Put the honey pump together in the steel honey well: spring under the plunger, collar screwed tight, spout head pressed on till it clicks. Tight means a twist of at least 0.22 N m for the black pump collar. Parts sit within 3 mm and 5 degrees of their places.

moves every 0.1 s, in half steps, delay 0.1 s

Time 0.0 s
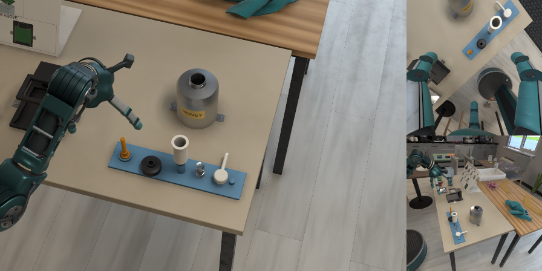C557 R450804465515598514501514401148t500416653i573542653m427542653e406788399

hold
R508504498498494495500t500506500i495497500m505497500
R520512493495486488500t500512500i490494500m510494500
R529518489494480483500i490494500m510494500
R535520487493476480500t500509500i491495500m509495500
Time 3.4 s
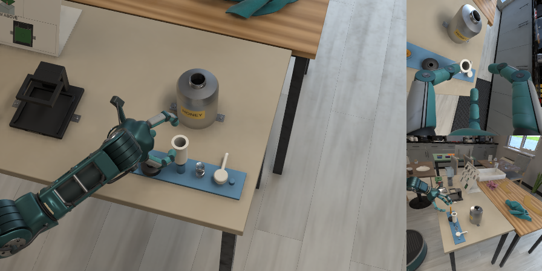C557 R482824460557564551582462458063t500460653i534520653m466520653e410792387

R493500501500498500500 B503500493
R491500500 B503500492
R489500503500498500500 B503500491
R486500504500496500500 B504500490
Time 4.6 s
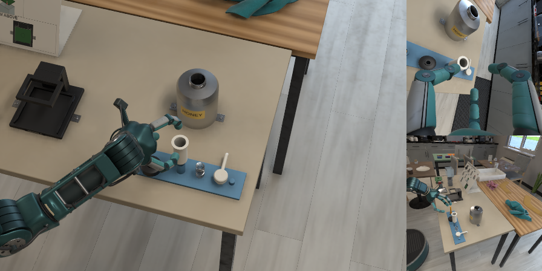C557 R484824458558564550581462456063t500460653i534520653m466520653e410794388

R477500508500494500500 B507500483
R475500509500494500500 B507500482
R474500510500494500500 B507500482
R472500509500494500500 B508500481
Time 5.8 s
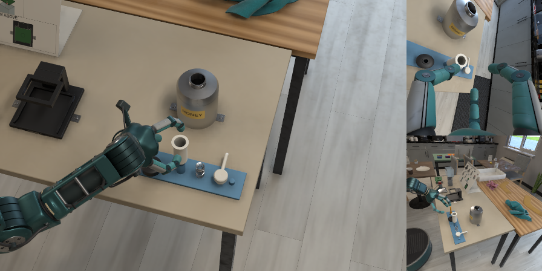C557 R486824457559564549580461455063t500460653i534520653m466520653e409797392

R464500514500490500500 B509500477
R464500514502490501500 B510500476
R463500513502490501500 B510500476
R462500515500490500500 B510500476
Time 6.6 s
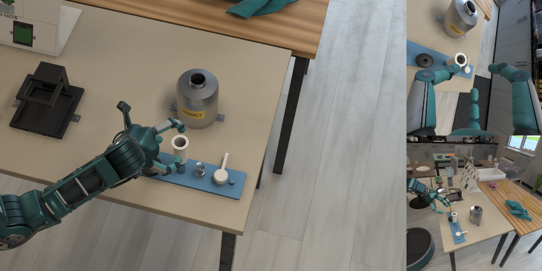C557 R486824456559564549580461454063t500460653i534520653m466520653e408800394

R461500517500490500500 B510500475
R461500517500490500500 B510500475
R461500517500490500500 B511500475
R462500515500490500500 B511500475
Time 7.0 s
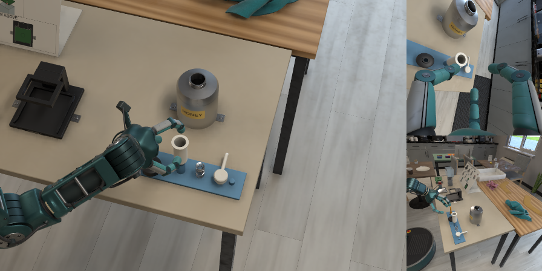C557 R486824456559564549580462454063t500460653i534520653m466520653e408801396

R461500517500490500500 B510500474
R462500518500490500500 B510500474
R461500517500490500500 B510500475
R459500516502490501500 B510500475
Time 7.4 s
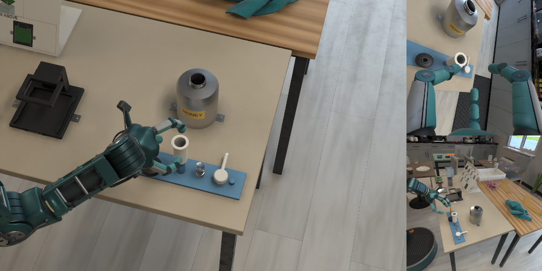C557 R486824456559564549580461454063t500460653i534520653m466520653e408802397

R461500517502490501500 B510500476
R461500517500490500500 B510500476
R462500518500490500500 B510500476
R463500516500490500500 B510500476
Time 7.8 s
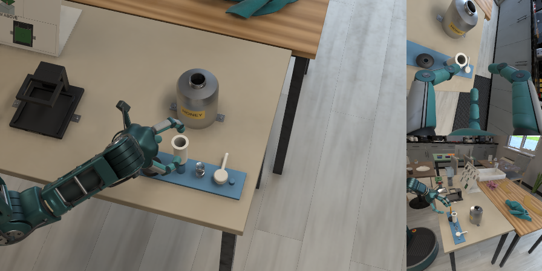C557 R486824456559564549580461454063t500460653i534520653m466520653e407802398

R463500516500490500500 B509500476
R463500516500490500500 B509500477
R463500516500490500500 B509500477
R463500516500490500500 B509500478
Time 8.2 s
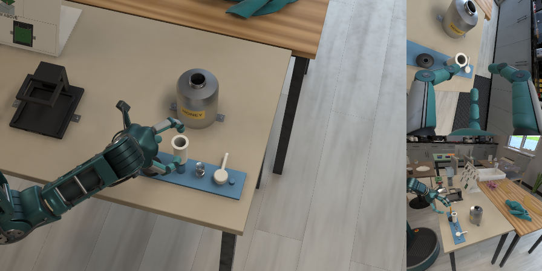C557 R485824456559564549580461454063t500460653i534520653m466520653e407802398

R465500517500492500500 B509500478
R466500515502492501500 B509500479
R466500515502490501500 B509500479
R466500515500490500500 B508500480
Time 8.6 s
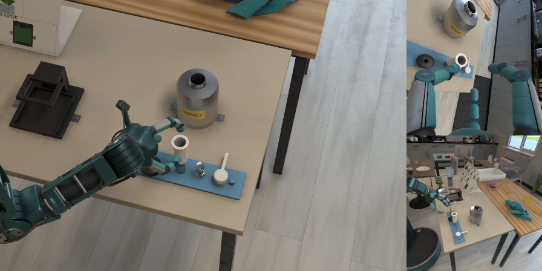C557 R485824457559564549580462454063t500460653i534520653m466520653e407803399

R469500515500492500500 B508500481
R470500513500492500500 B508500481
R469500515500492500500 B508500482
R472500514500492500500 B507500482
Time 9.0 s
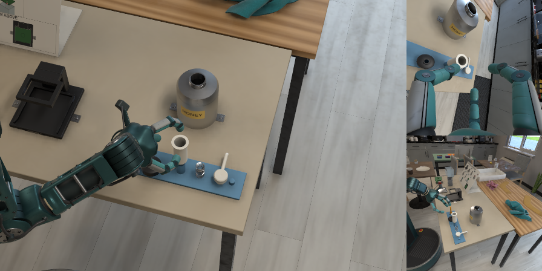C557 R485824457559564549580461454063t500460653i534520653m466520653e407803399

R474500513500492500500 B507500483
R473500512500494500500 B507500484
R473500512500494500500 B506500485
R475500511502492501500 B506500485
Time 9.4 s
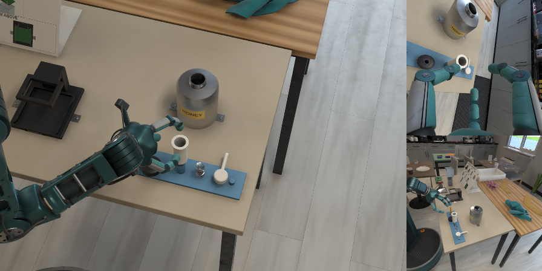C557 R485824457559564549580461454063t500460653i534520653m466520653e407802399

R475500511502492501500 B506500486
R478500511499494502500 B505500487
R481500510499496502500 B505500488
R481500510500494500500 B505500489
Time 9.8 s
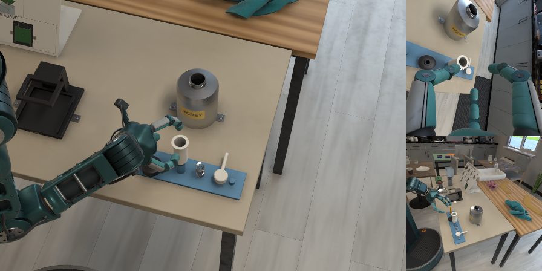C557 R484824458558565549581462455063t500460653i534520653m466520653e407802399

R481500510 B504500490
R483500509500496500500 B504500490
R484500507500494500500 B504500491
R487500507 B503500492
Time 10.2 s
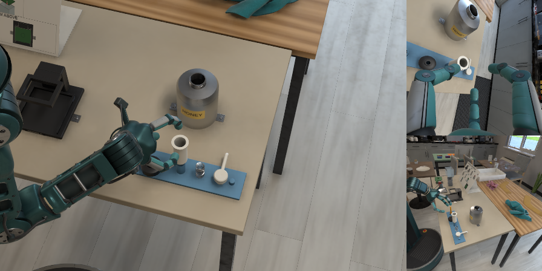C557 R484824458558565550581462455063t500460653i534520653m466520653e407802399

R487500507500496500500 B503500493
R487500507 B503500494
R490500506500496500500 B502500495
R492500507 B501500496
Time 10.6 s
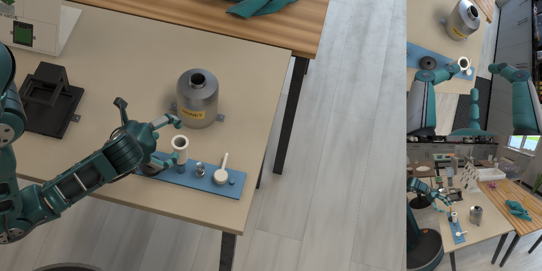C557 R484824459558565550581462456063t500460653i534520653m466520653e407802398

R493500505 B501500497
R494500503500498500500
R496498503 B501500499
R496498503
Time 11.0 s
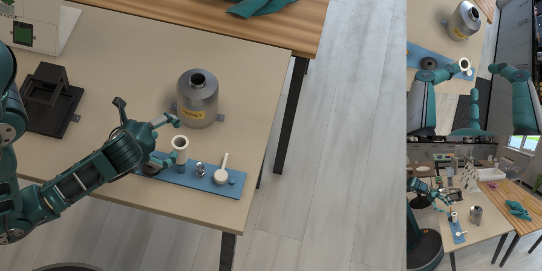C557 R483824459557565550581462457063t500460653i534520653m466520653e407802398

R499500502
R499502502
hold
hold
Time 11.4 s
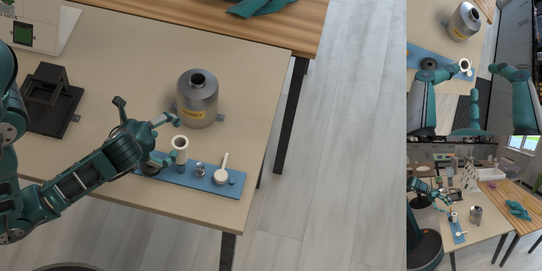C557 R483824460557565550581462457063t500460653i534520653m466520653e407802398

hold
R505514507
R510530515
R515546522
R521556528
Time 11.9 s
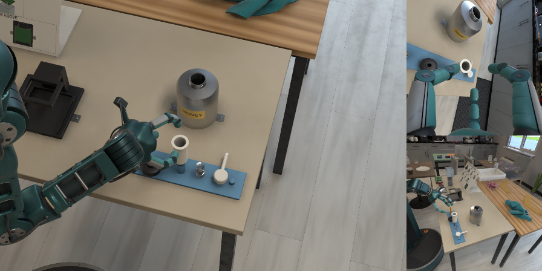C557 R484826461557565550581462456063t500460653i534520653m466520653e408802398

R525556530
R524548527
R521536521
R516524513
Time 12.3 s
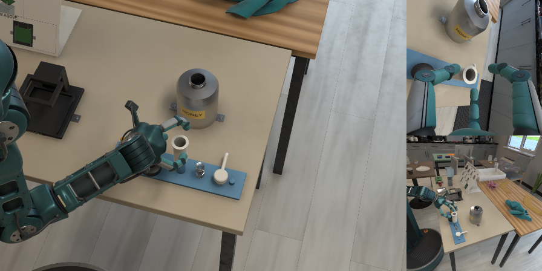C557 R489839468557565550581461457063t500460653i534520653m466520653e413802400

R508512507
hold
hold
R498500499502502501500t500503500i497498500m503498500
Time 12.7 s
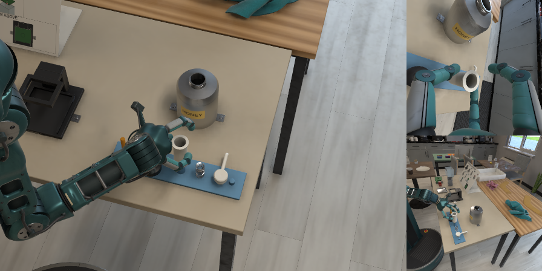C557 R491842470557564550581461457063t500460653i534520653m466520653e415802401

R497500501t500509500i492496500m508496500
Rt500512500i489494500m511494500
R500498500498498499500t500512500i489494500m511494500
Rt500503499i496498499m504498499
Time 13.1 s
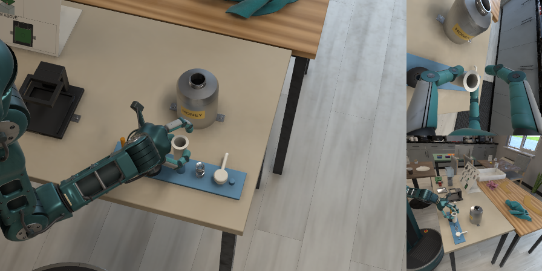C557 R491842470558564550581462455049t500468653i528516653m472516653e414802401

Rt500507498i491495497m509495497
Rt500508497i491495496m510494496
hold
Rt500508498i495497498
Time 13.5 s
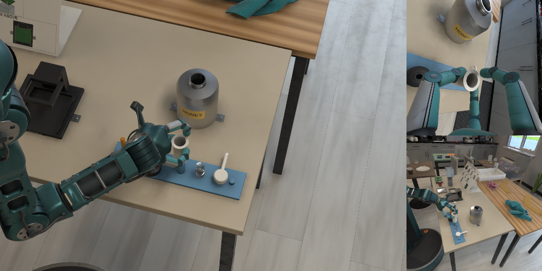C557 R491842470557565550581462456032t500474652i517510650m477513652e415802401

R500498500
R500484500
R500464500
R501440503
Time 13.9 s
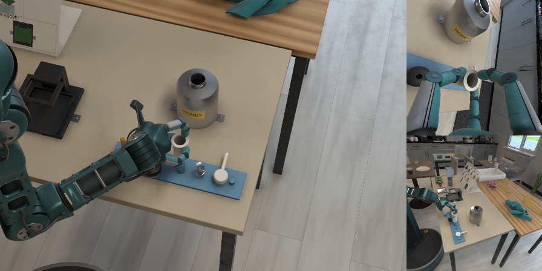C557 R491840470557564550581461457029t500474652i514508649m477513652e415802401

R501422507500498500500
R505414519500496500500
R508412534500494500500
R513420555500492500500
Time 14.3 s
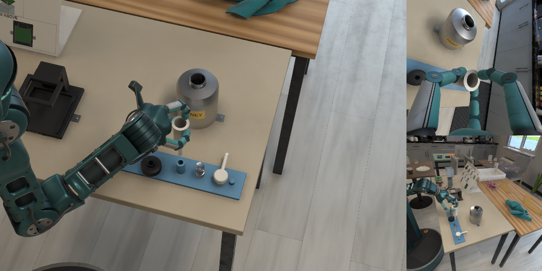C557 R491823472557564551582461458029t500474652i514508649m477513652e419803403

R517432569500492500500
R519446581500494500500
R519458589500494500500
R519468593502492501500
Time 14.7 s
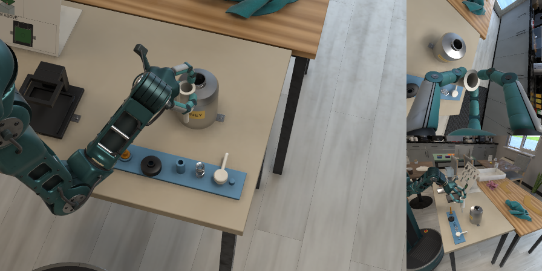C557 R495809488554565554584461462029t500474652i514508649m477513652e434801414

R520476591502492501500
R521486590
R519494581500498500500
R511500561
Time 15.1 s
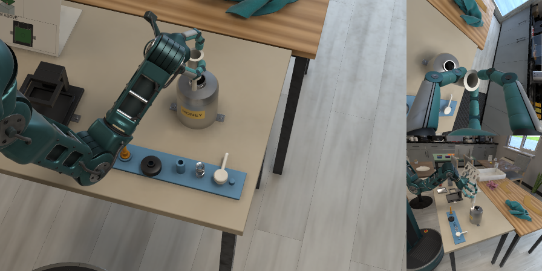C557 R499805506552565556586462466029t500474652i514508649m477513652e444795428

R508500539
R504500518
hold
hold
